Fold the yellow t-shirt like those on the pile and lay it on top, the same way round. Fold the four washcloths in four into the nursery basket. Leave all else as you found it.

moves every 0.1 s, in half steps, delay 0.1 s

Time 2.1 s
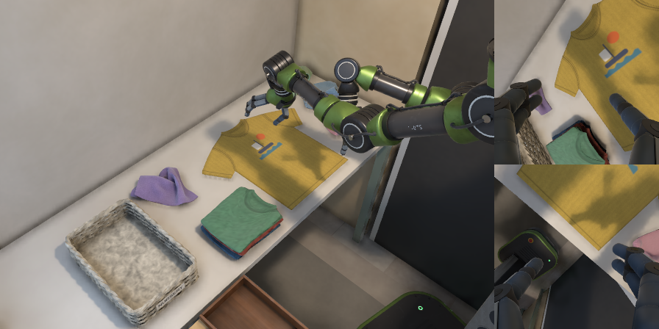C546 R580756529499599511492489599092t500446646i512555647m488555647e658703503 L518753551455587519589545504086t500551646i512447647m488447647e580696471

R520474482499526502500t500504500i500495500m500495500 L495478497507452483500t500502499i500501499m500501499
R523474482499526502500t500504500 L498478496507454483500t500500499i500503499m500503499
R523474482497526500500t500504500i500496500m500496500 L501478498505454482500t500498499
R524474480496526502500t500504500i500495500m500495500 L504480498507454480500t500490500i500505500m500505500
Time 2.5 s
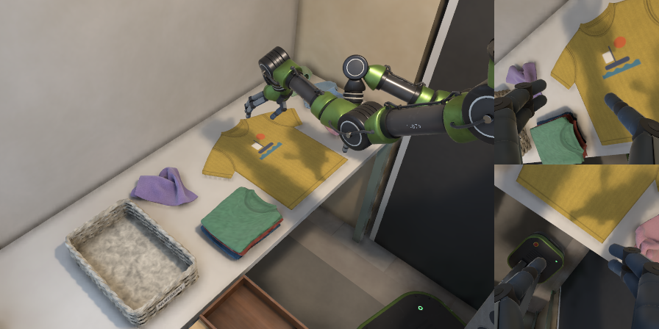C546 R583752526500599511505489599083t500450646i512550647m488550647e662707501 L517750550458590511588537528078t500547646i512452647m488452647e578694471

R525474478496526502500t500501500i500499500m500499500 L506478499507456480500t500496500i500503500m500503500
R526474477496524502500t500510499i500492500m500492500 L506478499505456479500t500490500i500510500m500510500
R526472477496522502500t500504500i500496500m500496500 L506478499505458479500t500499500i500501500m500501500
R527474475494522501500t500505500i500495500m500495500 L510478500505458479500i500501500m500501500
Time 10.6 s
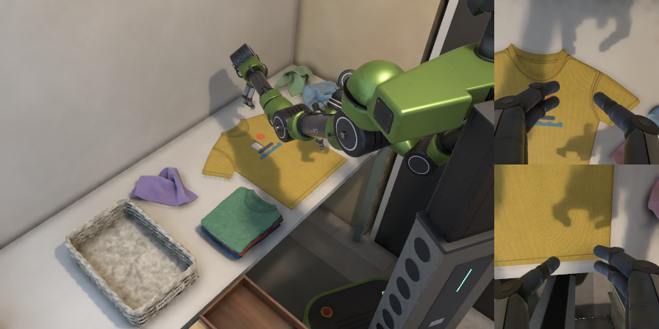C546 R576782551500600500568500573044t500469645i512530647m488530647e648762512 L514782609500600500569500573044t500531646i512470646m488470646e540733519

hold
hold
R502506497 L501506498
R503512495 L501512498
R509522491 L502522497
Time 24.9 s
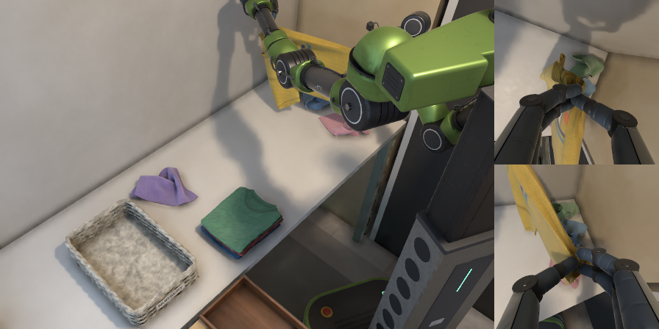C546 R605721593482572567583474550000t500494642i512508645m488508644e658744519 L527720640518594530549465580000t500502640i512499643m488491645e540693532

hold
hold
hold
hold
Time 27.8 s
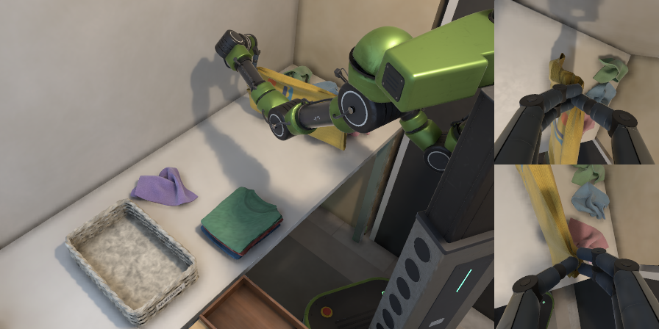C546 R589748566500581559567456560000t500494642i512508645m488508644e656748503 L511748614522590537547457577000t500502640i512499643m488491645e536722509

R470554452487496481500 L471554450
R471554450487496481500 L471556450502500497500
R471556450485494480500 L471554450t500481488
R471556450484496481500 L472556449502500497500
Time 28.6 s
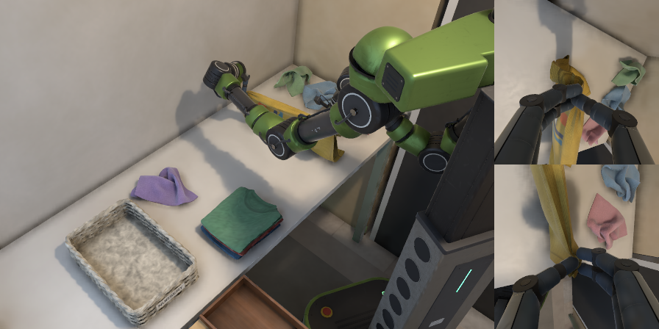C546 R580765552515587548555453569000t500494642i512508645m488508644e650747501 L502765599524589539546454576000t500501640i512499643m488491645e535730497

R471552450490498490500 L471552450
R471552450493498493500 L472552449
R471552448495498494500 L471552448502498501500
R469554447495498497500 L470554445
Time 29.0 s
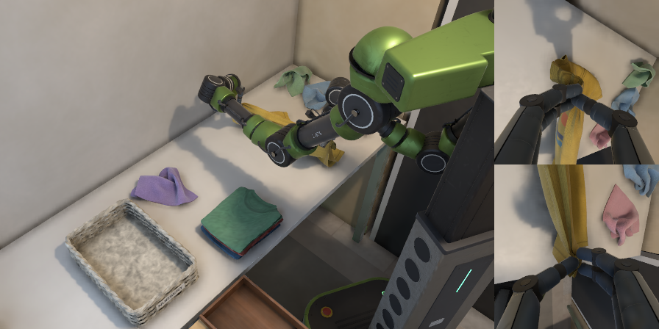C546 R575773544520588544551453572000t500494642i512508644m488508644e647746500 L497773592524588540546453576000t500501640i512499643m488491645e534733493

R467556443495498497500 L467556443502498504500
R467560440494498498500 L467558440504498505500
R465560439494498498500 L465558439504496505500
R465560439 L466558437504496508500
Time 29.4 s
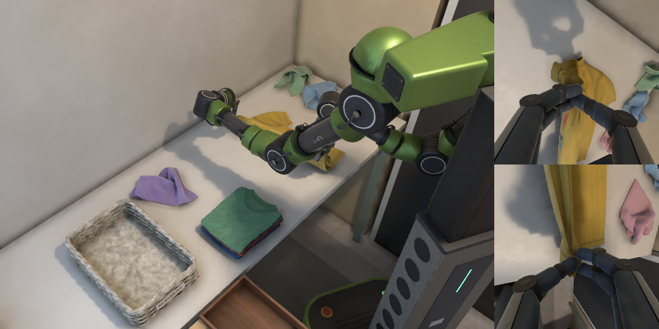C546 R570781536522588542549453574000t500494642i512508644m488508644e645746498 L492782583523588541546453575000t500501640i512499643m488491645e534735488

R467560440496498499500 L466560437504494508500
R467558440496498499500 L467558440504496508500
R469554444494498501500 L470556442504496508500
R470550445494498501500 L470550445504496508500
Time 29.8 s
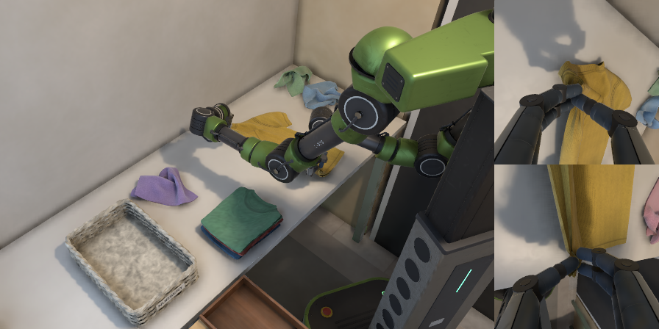C546 R565791527522589540548454575000t500494642i512508644m488508644e643745496 L487791574519588544546453575000t500501640i512499643m488491645e535738483

R474546450 L474544450503496507500
R478540455494500501500 L477538457503496507500
R482534463 L481532465504496505500
R485526472497500500500 L485526472
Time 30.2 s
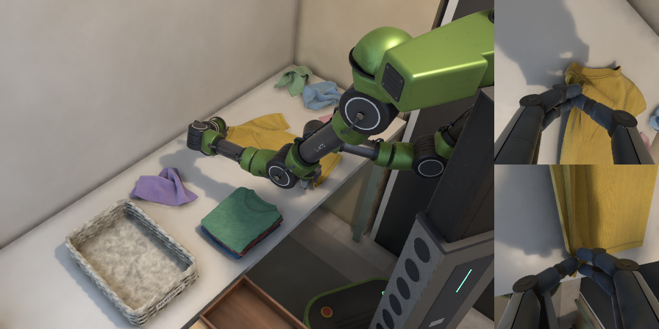C546 R560798519522590538547456577000t500494642i512508644m488508644e640744494 L482798566515588546546453575000t500501640i512499643m488491645e535739479

R491518481 L489518480502498504500
L495510487
hold
R501502496
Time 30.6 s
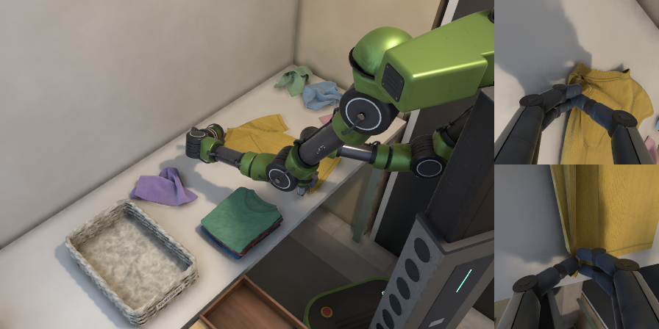C546 R558801516522590537547457577000t500494642i512508644m488508644e639743493 L480801563513587547546453575000t500501640i512499643m488491645e534740477

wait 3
Rt500520488i500483491m500483491
Rt500516491i500486493m500486493 Lt500488493i500509495m500517492
Rt500515492i500487494m500488494 Lt500502501i500497501m500505498
Rt500510496i500491497m500492497 Lt500512505i500489504m500497501
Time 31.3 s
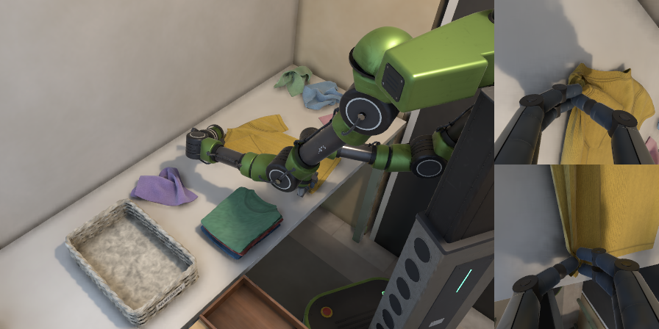C546 R558802515522590537547457577000t500494642i512508644m488508644e639743493 L480802563512587547546453575000t500502640i512498643m488491645e535740477

Rt500500501i500499500m500499500 Lt500513505i500489503m500495501
Rt500493503i500504502m500505502 L501498498t500513505
Rt500489503i500507502m500508502 Lt500508502i500493501m500494501
R501498498t500489503i500508502m500509502 Lt500504500
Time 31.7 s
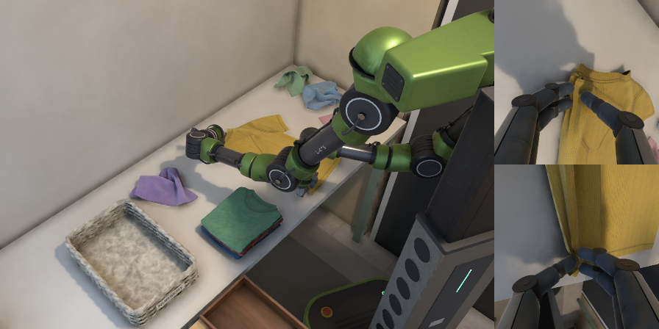C546 R558802515522590537547457577003t500490644i512510646m488510646e639743493 L480802563512587547546453575011t500515646i512487646m488487646e535740477

Rt500493501i500506500m500506500 L501496498t500503499i500496500m500496500
R501496498t500496500i500505500m500504500 Li500496500m500496500
R501496498t500497500m500503500 L501496498t500503500i500496500m500496500
R501496498t500496500i500504500m500504500 L501496498t500504500i500496500m500496500
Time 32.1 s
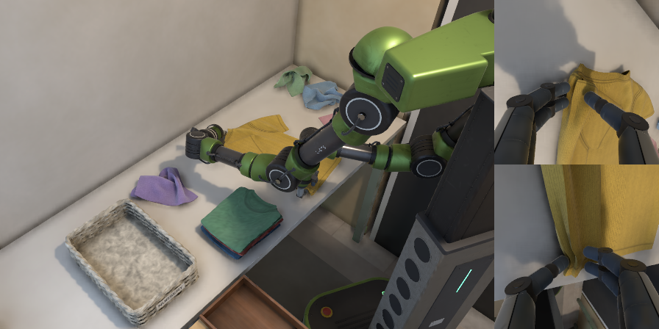C546 R558801515522590537547457577020t500481646i512518647m488518646e639743493 L480801562512587547546453575019t500519645i512482646m488482647e535740477

R502496497i500504500m500504500 L501494498t500505500i500496500m500496500
R502494497t500496500i500505500m500505500 L501494498t500505500i500495500m500496500
R501494498t500497500 L501492498m500496500
R501490498499500502500 L502490497
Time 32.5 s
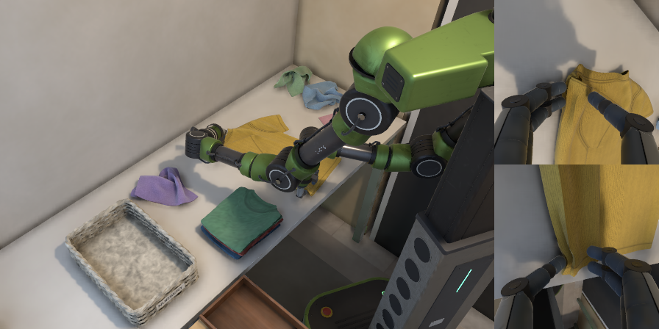C546 R557801515522590537547457577029t500476646i512523647m488522647e639743493 L479800562512587547546453575029t500524645i512477646m488478647e535740477

R500484500496500502500t500498500 L504484498497500500500t500501500
R502474501495502504500i500501500m500501500 L504474498494500501500
R502464501491504506500 L506464499492502501500
R502456501490506508500 L507456497490502500500
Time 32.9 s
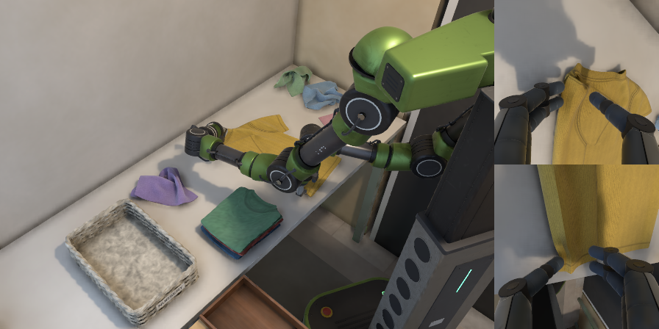C546 R557798515521591535548459578033t500474646i512524647m488524647e639743493 L479798562512588546546454576033t500526645i512476646m488476647e535740476

R502450504487506508500i500501500m500501500 L507450497489502502500t500501500i500499500m500499500
R502448504487506508500 L507446497488502504500
R501448506487506508500 L506446499488502504500
R499452504487506508500 L506450499486502502500
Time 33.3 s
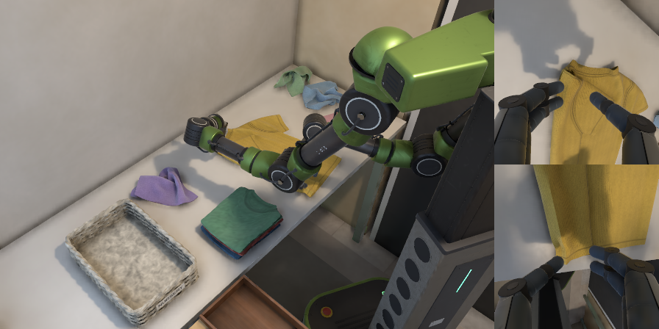C546 R557791516518594528552466579034t500474646i512525647m488525647e640744495 L480791562511591540547459578034t500526645i512475646m488475647e536741477

R501456506487506508500 L506454502486502502500
R503462510489506509500 L508460506486500502500
R507468515489506509500 L514464512488500504500
R513472524490508508500 L524468522488498504500
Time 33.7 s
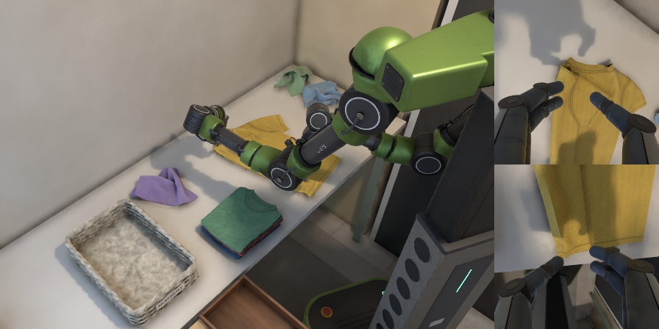C546 R557784517515597522556474579034t500474646i512525647m488525647e640744496 L481784562510594534548466581034t500526645i512475646m488475647e536740478

R519474533490508508500 L533468533485498504500
R524476542490508508500 L545470547485498504500
R530476551490508508500 L552468558484498506500
R535476559490508508500 L560470567484496506500
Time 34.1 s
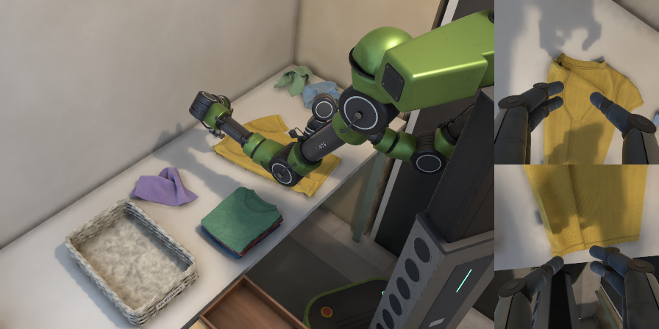C546 R559780522511598516560481578034t500474646i512525647m488525647e642744498 L485780567508596526548473583034t500526645i512475646m488475647e537740481

R540478565491508509500 L566470573482496505500
R544478570491510509500 L572472578482496505500
R545480571491510509500 L576472583482496505500
R547480572491508509500 L579474585484496506500
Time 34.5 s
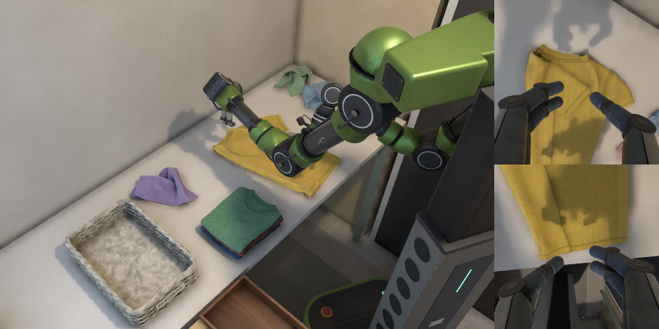C546 R565777531508599510564487576034t500474646i512525647m488525647e645745502 L495775578505598517547482586034t500526645i512475646m488475647e539737488

R547482572491508509500 L579476585485494504500
R547482572493508507500 L578478584487494505500
R545484571491508506500 L573478581487494505500
R542486566494506505500 L569480576488496504500
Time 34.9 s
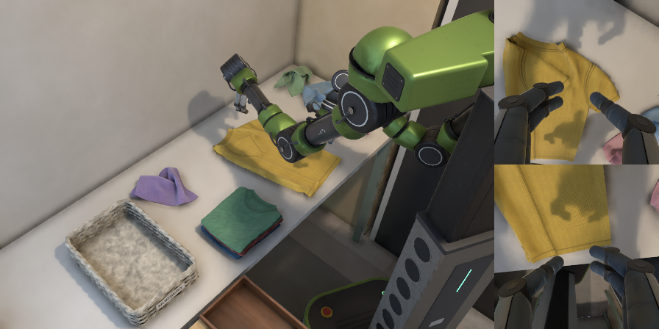C546 R571774543504600505568494573034t500474646i512525647m488525647e648745506 L506772591503600509545491589034t500526645i512475646m488475647e542733498

R539486559494506505500 L564482569488496504500
R535490551495506504500 L557486562490496503500
R529490545 L548488551493498503500
R523494533498504503500 L537490538496498502500
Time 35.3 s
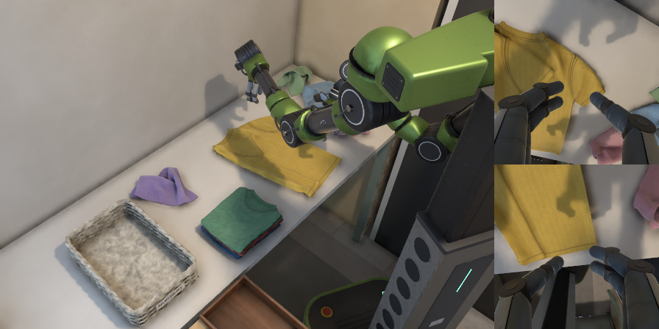C546 R577772552501600501570498571034t500474646i512525647m488525647e650745510 L515770602501600502543498590034t500526645i512475646m488475647e545728507

R516496523499502502500 L526492526496498502500
L516496516
hold
hold
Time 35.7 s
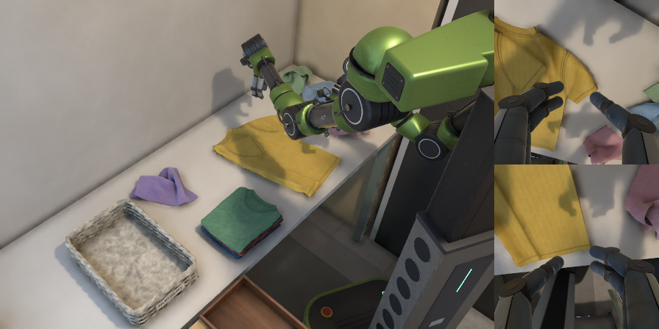C546 R579771556500600500571500570034t500474646i512525647m488525647e651745512 L519768607500600500542500591034t500526645i512475646m488475647e547725512

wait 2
R501504498 L502504497
R501516498e499514502 L502516497e500514500
R501534498e500532500 L502534497e500532500
R501554498e500548500 L501552498e500548500
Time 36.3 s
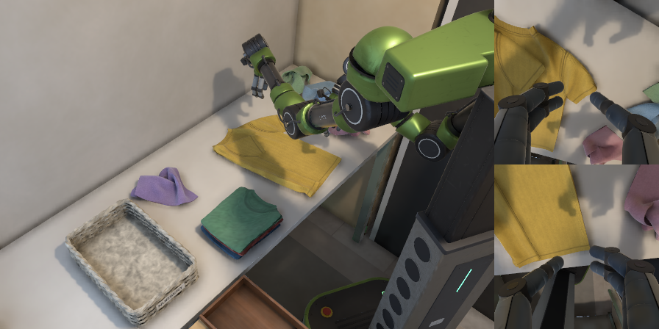C546 R579772556500600501571500570034t500474646i512525647m488525647e651745512 L520769607500600500542500591034t500526645i512475646m488475647e547724512

R501566498e503558500 L501564498e500556500
R501566498e503560500 L501566498e500558500
R501564498e500560500 L501564498e500558500
R501560498e500560500 L501560498e499558502
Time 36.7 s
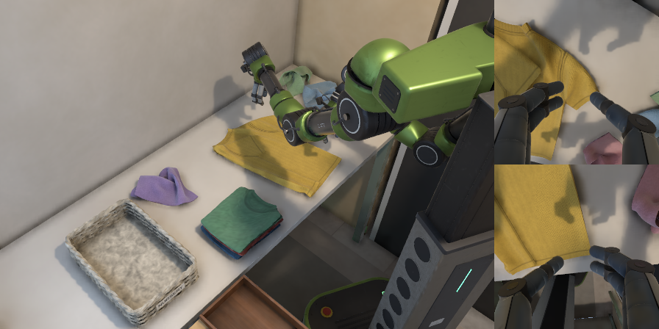C546 R579781556500600500571500570034t500474646i512525647m488525647e651752512 L520778607500600500542500591034t500526645i512475646m488475647e547732512

R501560498e500560500 L501560498e499558502
R501552498e499558502 L501552498e499558502
R501538498e497550505 L501538498e499550502
hold
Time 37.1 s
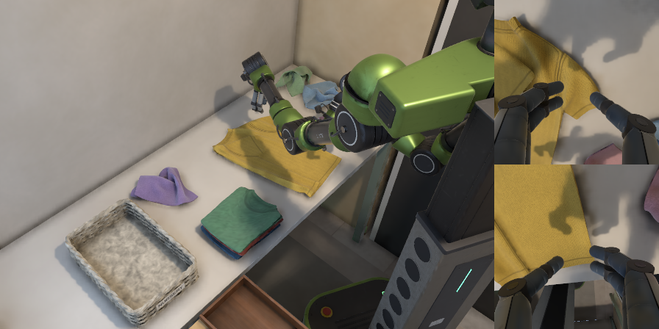C546 R579790556500600500571500570034t500474646i512525647m488525647e651761512 L520787607500600500542500591034t500526645i512475646m488475647e547741512

hold
hold
hold
hold
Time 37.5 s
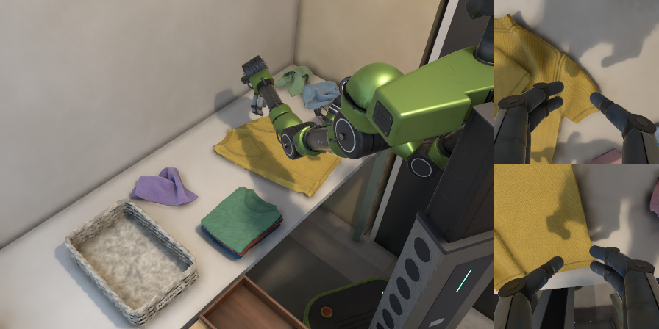C546 R579792556500600501571500570034t500474646i512525647m488525647e651766512 L520789607500600500542500591034t500526645i512475646m488475647e547745512

R504504498500498500500t500501500i500499500m500499500 L506504499t500499500i500501500m500501500
R507506497500496500500 L512508501t500500501i500500501
R512512496500494500500t500505499i500496499m500497499 L524514504t500496499i500503499m500503499
R518516495500490500500t500503500i500497500m500497500 L533518509t500498500i500502500m500502500
R522520493501486498500t500505499i500496499m500496499 L544524511497500500500t500495499i500504499m500504499
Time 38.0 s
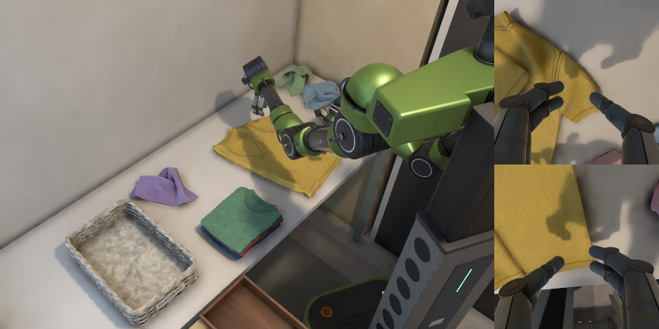C546 R580793556500600501570500572032t500475646i512524647m488524647e651766512 L521790607500600500542500591033t500526646i512475647m488476647e547746512

R525522493501484498500t500501500i500498500m500498500 L550530513t500499500i500502500m500501500
R526526491501482498500t500504499i500497499m500498499 L554534514t500496499i500503499m500503499
R526528491501482498500t500501500i500498500m500498500 L554536514497502500500t500500501i500501500m500501500
R526530491501484498500t500504499i500498500m500498500 L552536512t500497500i500502500m500502500
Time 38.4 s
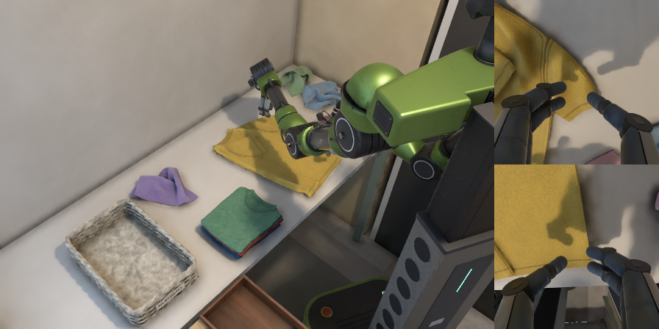C546 R583796555501600501564499577024t500479645i512521646m488521646e653767511 L527795609500600499542501591026t500522645i512479646m488478646e550746513

R523528492501486498500t500500501i500498501m500499501 L545534512t500500501i500501501m500501501
R519526494501488498500t500502500i500498500m500499500 L538530509t500496499i500502500m500502500
R513524495t500508497i500494498m500494498 L527528507t500501500i500500501m500500501
R510522497500494500500t500499500i500499500m500498500 L518524503t500501500
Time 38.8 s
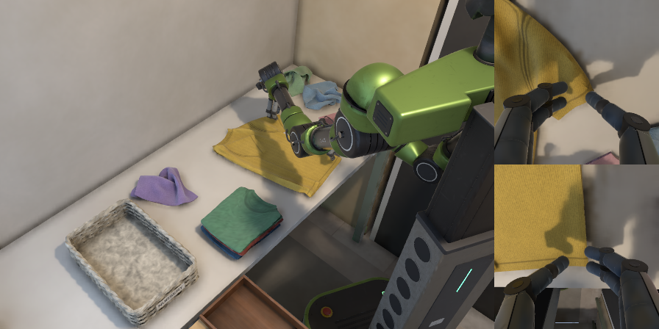C546 R587800554501600502558498582021t500481645i512518647m488520646e655768509 L535800611499600498543502590023t500520645i512480646m488480646e554746514

R504520498t500498501m500500501 L510522500
R503518500 L506518499
R501518498t500498501 L501518498
R501516498i500501500 L501514498m500500499
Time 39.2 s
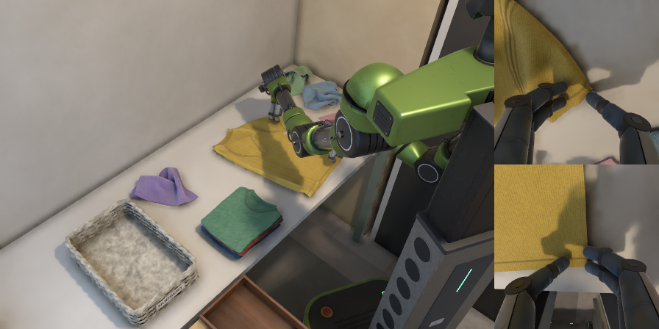C546 R588803554501600502556498583019t500482645i512517646m488518647e656768508 L537804612499600498543502590024t500521645i512480647m488480647e555746514

L500510500
R501508498 Li500500499
hold
Rt500498501 L501506498
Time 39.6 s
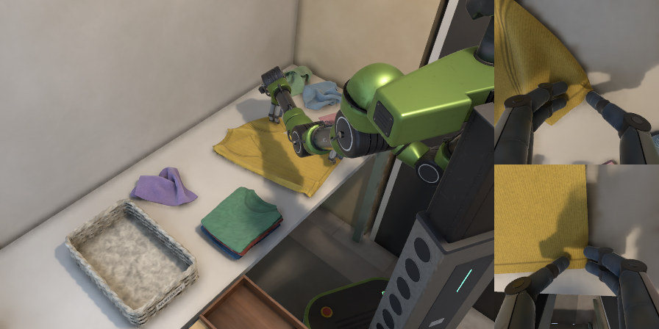C546 R588805554501600501556498583019t500482645i512518646m488518647e656768508 L537805612499600498543502590024t500521645i512480647m488480646e554746515

hold
Lm500501501
Rt500497501 Lm500500501
Rt500498501m500499500 Lt500496499i500502500m500503500
R501508498t500502499i500497499m500496499 Lt500490497i500507499m500507498
R500508497t500507498i500494498m500493498 L501504496t500484494i500512497m500512496
Rt500513495i500490496m500489496 L499504494t500481491i500515494m500515494
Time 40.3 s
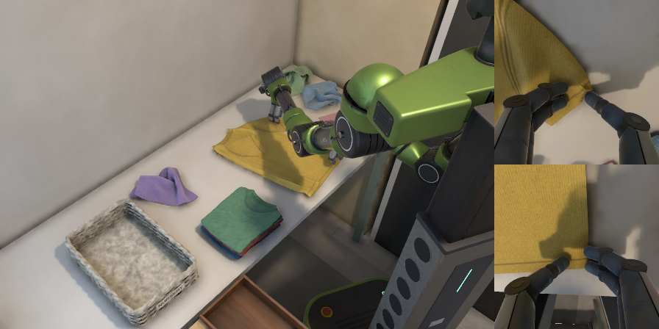C546 R588805554501600501556499583018t500482645i512517646m488517647e656768508 L537805612499600498543502590018t500517644i512482646m488482646e554746515

R498504496t500517492i500486495m500486494 Lt500486494i500512496m500512496
R499502494t500515493i500487496m500487495 L499500494t500494498i500507498m500507498
R499500494t500510496 L499500494t500497500i500504500m500504500
R499500494t500508497 L499500494m500505499
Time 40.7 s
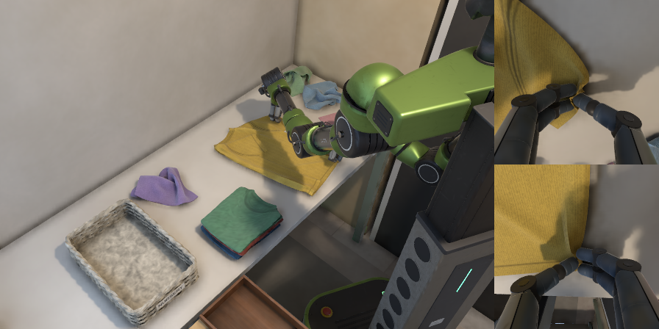C546 R587806553501600501556498583000t500494640i512508643m488507643e656768508 L537806611500600498543502590000t500504639i512492643m488491643e555746514

Rt500509497 L499500494t500495499i500506499m500506499
R498502496i500491497 L499500494
Rt500511495i500490496m500491497 Lt500492497i500507497m500507497
R499502494i500489496 L497502493t500491497i500508497m500508497
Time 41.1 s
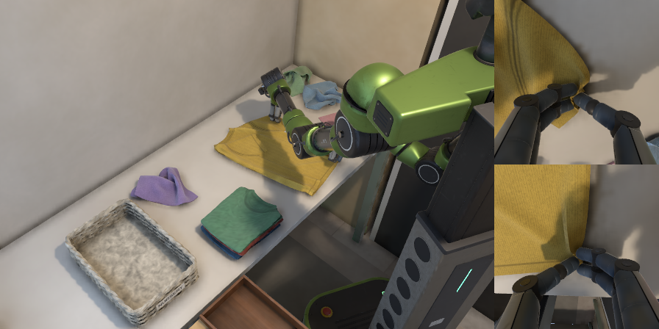C546 R587805553501600502556498583000t500495641i512508644m488507643e656768508 L536805611499600498543502590000t500505641i512492644m488492644e554747513

R499502494t500514493i500486494m500487495 Lt500489495i500510496m500510496
R499502494t500519489i500482492m500484492 L497502493t500488494m500511495
R499502494t500520487i500481490m500483491 Lt500485492i500514494m500514494
Rt500520487i500480490m500483491 L499502494t500480488i500518491m500518491
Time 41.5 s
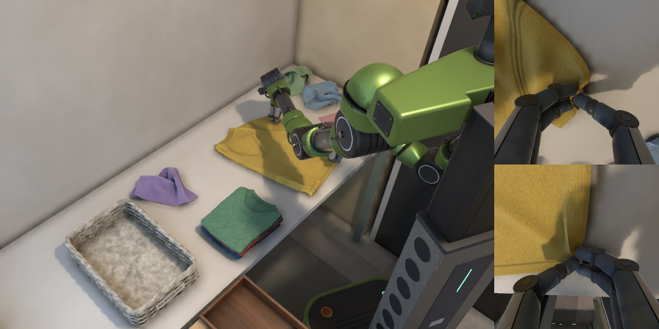C546 R587805552501600502556498583000t500495641i512508644m488505644e656768507 L536805610499600498543502590000t500504641i512493644m488492644e554747513

R498502496 L499502494t500479487m500519491
Rt500520488 Li500518491
R500502497
hold
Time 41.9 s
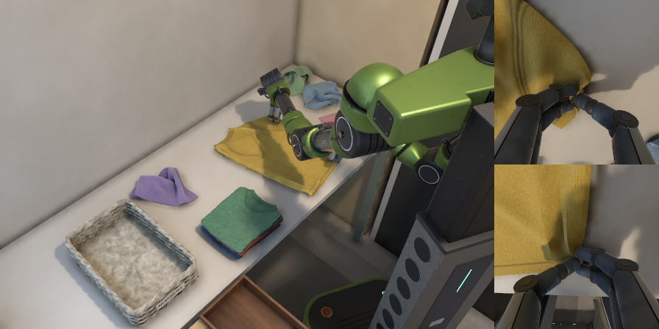C546 R586805552501600502556498583000t500496641i512507644m488504643e656768507 L536805610499600498543502590000t500504641i512494644m488493644e554748512

Lm500519490
Li500518490
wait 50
R501500498 L500496497
R501498498501500498500 L498490496
R501494496504500498500 L496478495500504500500
R501490496504502498500 L493466493502506501500
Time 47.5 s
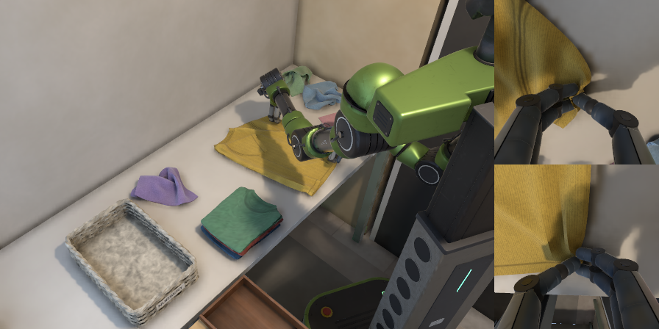C546 R586805552502600502556498583000t500496641i512508644m488504643e656768507 L535805609500600498543502590000t500504641i512494644m488493644e554748512

R499486494505502496500 L492458490503508500500
R499484494505502496500 L490454486503508500500
R497482493507502497500 L489452485503508500500
R497484493507502497500 L487454484504508498500
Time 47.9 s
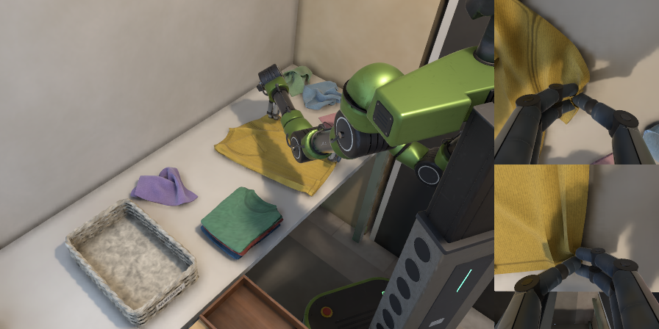C546 R586803551503600504556494582000t500497640i512507645m488504643e656768507 L534799608500600499547501588000t500504641i512494644m488494644e554749511

R496486492508500496500 L485458480
R496488492509500494500 L483460476505506496500
R494488491509500494500 L479462471506504495500
R494490488512500494500 L473462466509504494500
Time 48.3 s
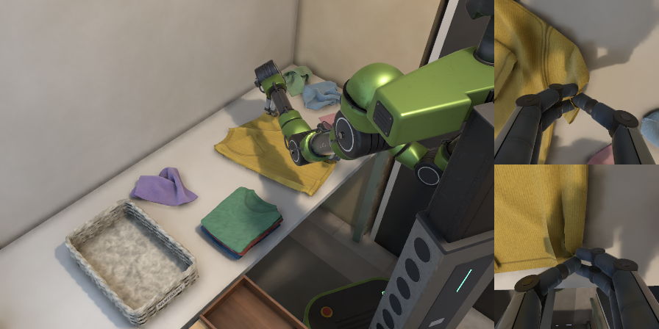C546 R586801551506599509556490582000t500497640i512507645m488504643e655768506 L532792605501600501550499587000t500504641i512494644m488494644e552750509

R493490485512500494500m500484491 L470464459512504494500
R492490484513500492500 L466466454513504492500
R490492483513500492500 L464468450514504490500
R488492482513500492500 L464472450515504489500
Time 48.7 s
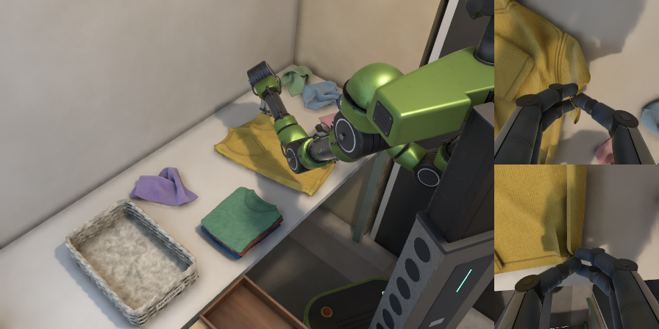C546 R584799549509598515556483581000t500497640i512507645m488504643e654768505 L527787599504600508551491585000t500503641i512494644m488494644e550753504

R488496482513500492500 L464478450517504490500
R490496483513500492500 L464486450517504490500
R490498483514500490500 L466492451517504490500
R492500484514500490500 L466498451517502490500
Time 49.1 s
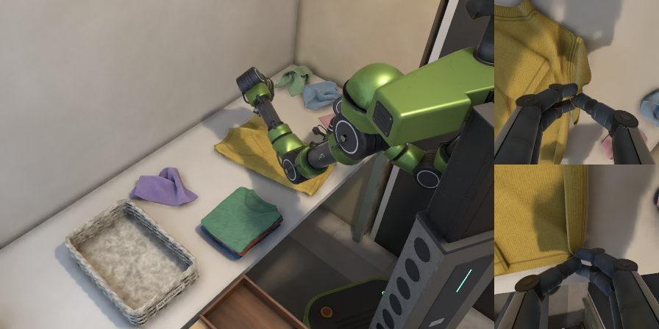C546 R583799547514597521555475580000t500497640i512507645m488504643e653768504 L522783592510598516552481583000t500503641i512494644m488494644e548757498

R490502483514500490500 L466504451517502490500
R489502485514500490500 L467510450518502488500
R489504485514500490500 L467512450518502488500
R490504486514500490500 L467516450519502487500
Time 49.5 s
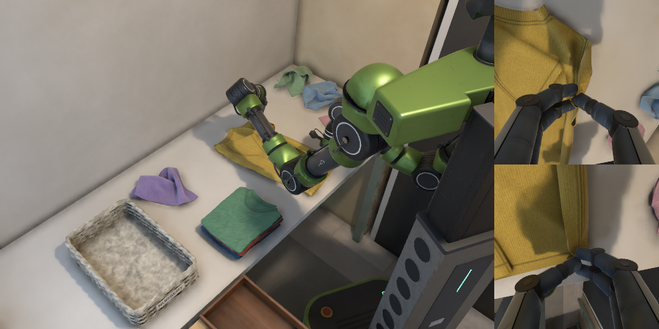C546 R581799545519594528554466577000t500497640i512507645m488504643e651768502 L517784585516596525552471580000t500503641i512494644m488494644e546760491

R492504484512500489500 L468518451519502487500
R492504484511500491500 L470520452518502488500
R493506485511500491500 L471520455516500487500
R493506485511500491500i500480489 L471522458515500489500
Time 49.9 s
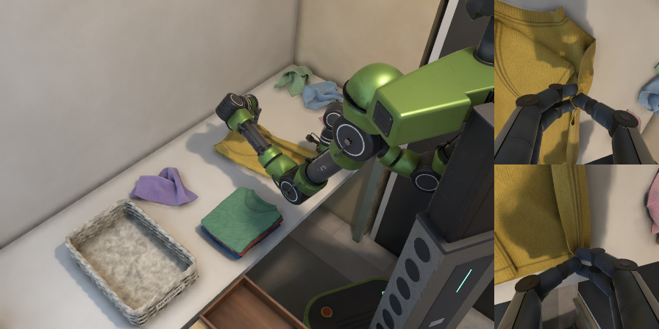C546 R580799543524591534552458575000t500498640i512507645m488504643e649768501 L512787578522591534550460576000t500503641i512494644m488494644e546763484

R495506487513500492500 L474524460515500489500
R494506488512500494500 L476528461514500490500
R495508489512500494500 L478534462514500490500
R495510489510500492500 L476536464514500490500
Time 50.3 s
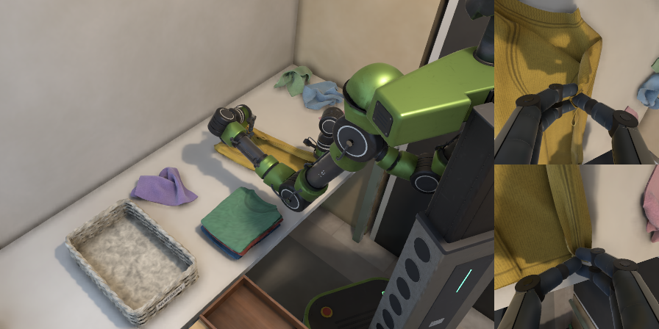C546 R579800541527587540550451572000t500498640i512507645m488504643e648768499 L508790572527587541548451573000t500503641i512494644m488494644e545765478

R495510489510500492500 L478540465516500492500
R495510489510500492500 L480542466513500492500
R495508489510498492500 L483540469513500492500
R497508490509498494500 L487536474510500492500
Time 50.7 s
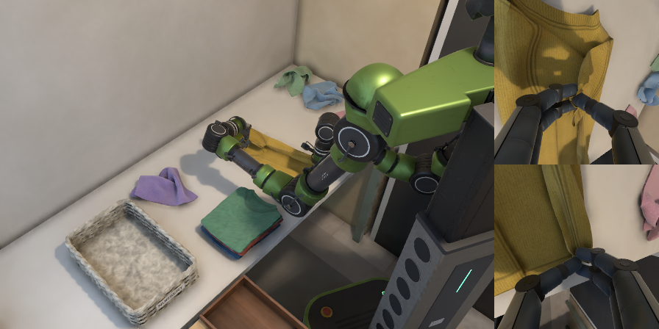C546 R578801540531584545548446569000t500498640i512507645m488504643e647767498 L504796567532582547545443569000t500503641i512494644m488494644e545766475

R497506493508500496500 L489530480508500496500
R499506494 L493522485507500497500
hold
L499506494
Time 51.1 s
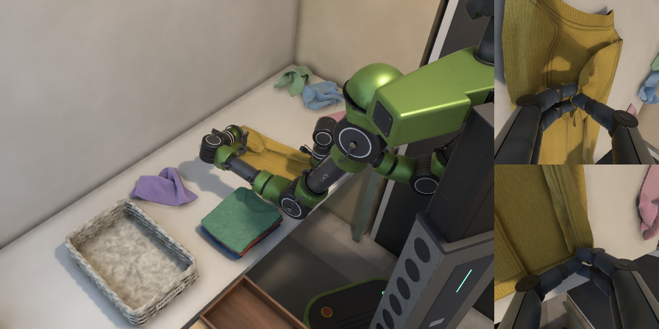C546 R577802539533581548546442567000t500498640i512507645m488504643e646767497 L502801565534579551544439566000t500503641i512494644m488494644e545766473

hold
hold
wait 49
R500500497 L498500496
R497500493 L497500493
